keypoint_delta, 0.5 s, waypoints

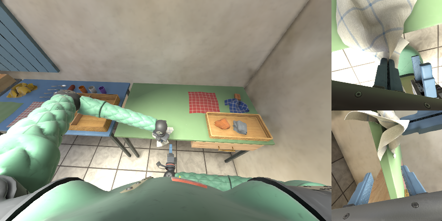R 38 860 293, 5 17 98, 1 -98 17, 55. L -33 812 338, 0 100 0, 86 0 -51, 2. Base. Head 0 52. Camera 1667, 0 79 61, 100 0 0

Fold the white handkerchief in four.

R500499500500502499500502501 L500499496496500503504500498 B499500500 E501500
